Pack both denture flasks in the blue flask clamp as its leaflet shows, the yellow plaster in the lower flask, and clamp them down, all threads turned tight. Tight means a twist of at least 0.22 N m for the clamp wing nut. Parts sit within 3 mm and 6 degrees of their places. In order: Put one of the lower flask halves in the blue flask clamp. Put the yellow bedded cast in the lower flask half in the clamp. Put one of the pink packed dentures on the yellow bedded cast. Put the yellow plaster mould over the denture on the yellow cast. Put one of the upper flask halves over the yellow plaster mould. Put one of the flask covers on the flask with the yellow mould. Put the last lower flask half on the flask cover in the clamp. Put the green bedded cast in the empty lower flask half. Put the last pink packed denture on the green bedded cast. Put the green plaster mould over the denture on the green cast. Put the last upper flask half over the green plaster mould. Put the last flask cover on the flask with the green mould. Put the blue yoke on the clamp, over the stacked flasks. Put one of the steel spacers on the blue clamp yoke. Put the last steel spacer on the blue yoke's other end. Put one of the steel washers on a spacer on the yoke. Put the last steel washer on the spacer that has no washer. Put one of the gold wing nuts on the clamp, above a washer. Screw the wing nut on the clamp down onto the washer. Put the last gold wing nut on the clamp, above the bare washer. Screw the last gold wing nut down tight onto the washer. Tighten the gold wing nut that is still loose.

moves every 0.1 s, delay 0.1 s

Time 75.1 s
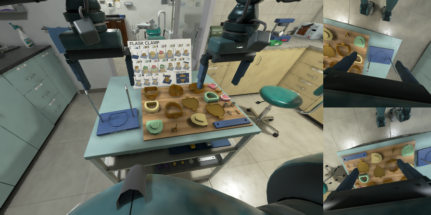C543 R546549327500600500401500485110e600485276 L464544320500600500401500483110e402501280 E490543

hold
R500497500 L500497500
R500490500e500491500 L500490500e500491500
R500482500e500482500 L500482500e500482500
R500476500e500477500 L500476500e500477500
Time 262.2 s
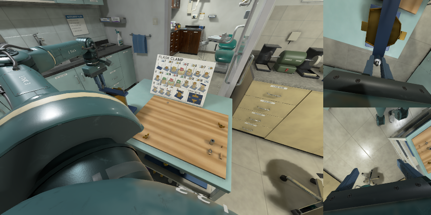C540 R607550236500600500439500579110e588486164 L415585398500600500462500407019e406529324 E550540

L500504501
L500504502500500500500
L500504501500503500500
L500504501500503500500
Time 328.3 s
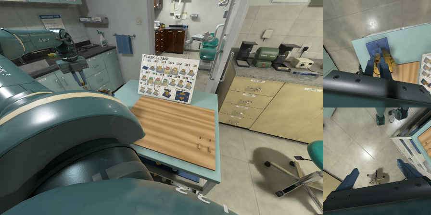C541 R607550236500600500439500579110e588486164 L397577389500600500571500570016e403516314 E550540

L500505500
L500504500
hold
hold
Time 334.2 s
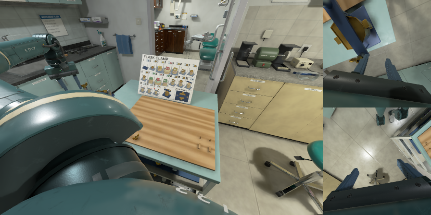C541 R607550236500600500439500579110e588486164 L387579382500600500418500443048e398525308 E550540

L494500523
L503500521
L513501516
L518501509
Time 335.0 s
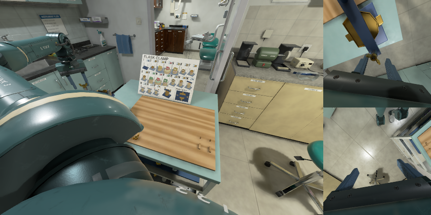C541 R607550236500600500439501579110e588486163 L395580387499600500418500443048e400525311 E550540

L502500477
L493500480
L485500486
L480500494
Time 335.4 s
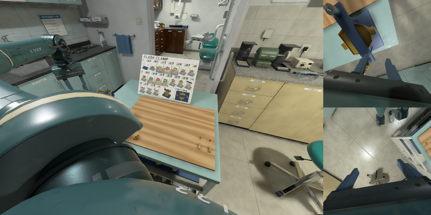C541 R607550236500600500439501579110e588486164 L394580380500600501418500443048e397524305 E550540

L477500504
L479500513
L485500520
L493500522
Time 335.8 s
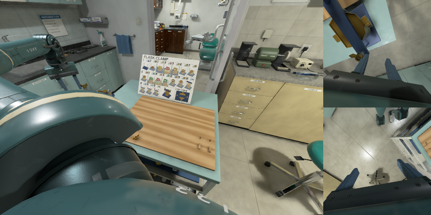C541 R607550236500600500439500579110e588486164 L386580382500600500418500443048e397525307 E550540

L502501521
L510501517
L517500511
L521500503
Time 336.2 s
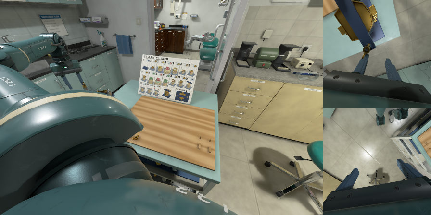C541 R607550236500600500439500579110e588486164 L388580390500600500418500443047e402526316 E550540

L522500494
L519500485e491498482
L513500479
L505500477
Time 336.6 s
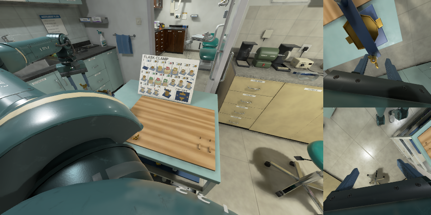C541 R607550236500600500439501579110e588486163 L396580385500600500418500443048e399525310 E550540

L495500479
L487501484
L481500493
L478500501
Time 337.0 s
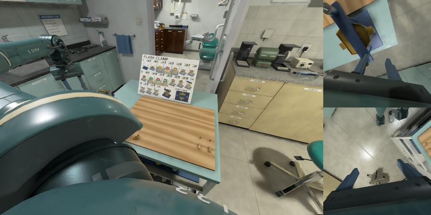C541 R607550236500600500439500579110e588486164 L392580379500600500418500443048e396524304 E550540

L479500511
L483498514
L491492508
L497487501
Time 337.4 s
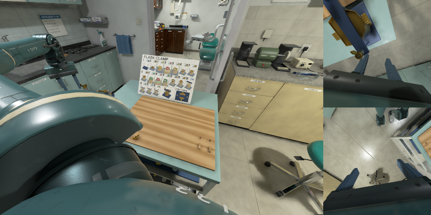C541 R607550236500600500439501579110e588486163 L385579383500600500418500443048e398525309 E550540

L501484498
L501486498
L501492499
L500498500
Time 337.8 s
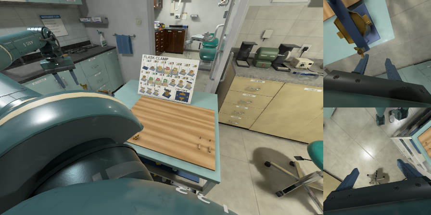C541 R607550236500600500439500579110e588486164 L385573382500600500418500443048e398523308 E550540

hold
hold
L504495498500498500500
L510491495500495500500
L522499488500487500500e495497484
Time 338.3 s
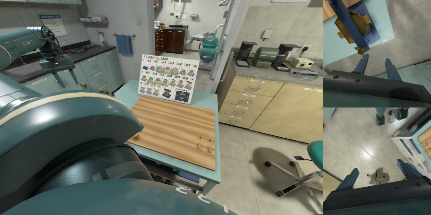C541 R607550236500600500439501579110e588486163 L386572381500600500419500441048e398522307 E550540

L535512482500479500500e492500477
L543520478500475500500
L546521476500473499500
L547521476500472499500
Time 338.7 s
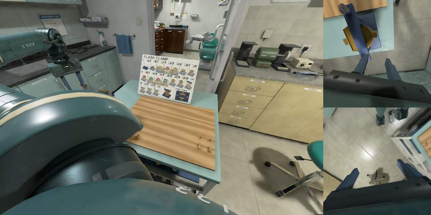C541 R607550236500600500439501579110e588486164 L401577374499600500440500420048e395521298 E550540

L547521476500472499500
L546521476500473499500e499497491
L546521476500473499500e500497495
L546521476500473499500e501497500
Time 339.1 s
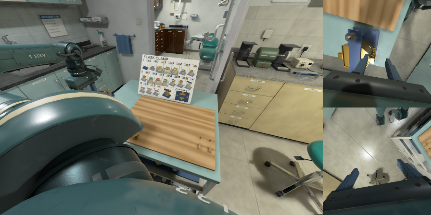C541 R607550236500600500439501579110e588486164 L420586363499600501476500403048e395518293 E550540

L546522476499473499500
L546522476499473499500
L546521476500472499500
L546520476500472499500e505500518
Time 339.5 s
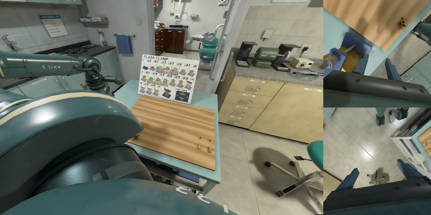C541 R607550236500600500439501579110e588486164 L440595353499600500516500401048e396516297 E550540

L546521476500472499500e506506525
L546521477500473499500e509509531
L544522478500474500500e511512536
L534526482499479500500
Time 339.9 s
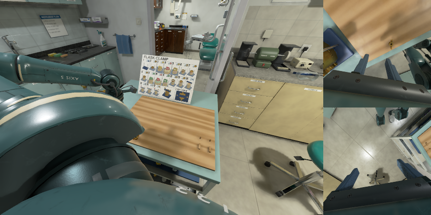C541 R607550236500600500439501579110e588486164 L459604342500600500553501415048e400520310 E550540

L522528488500486499500
L510522494500493499500
L503513498
hold
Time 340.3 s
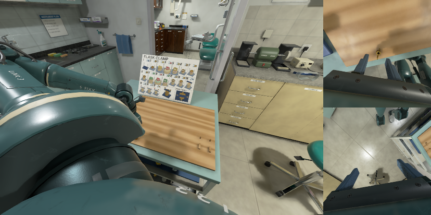C541 R607550236500600500439501579110e588486163 L467614338500600500567500426048e404523319 E550540

hold
hold
hold
hold
L501503500500499500480
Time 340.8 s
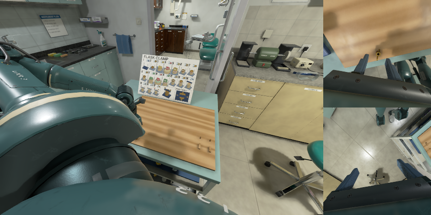C541 R607550236500600500439501579110e588486164 L467614338500600500567500426048e404523319 E550540

L502507499
L502513499500499500500
L501517499
L501519499
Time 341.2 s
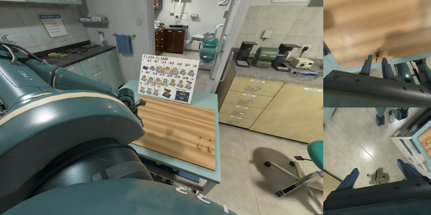C541 R607550236500600500439500579110e588486164 L468619338500600500568500426028e406525322 E550540

L500519499
L500514500
L500508501
L500503500
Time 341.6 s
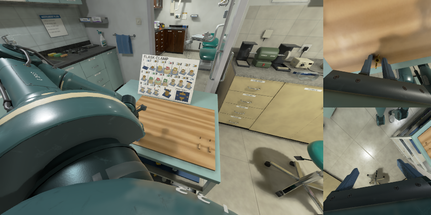C541 R607550236500600500439501579110e588486163 L468625337500600500568500426028e408527325 E550540

hold
hold
hold
L500500500500500500480
hold
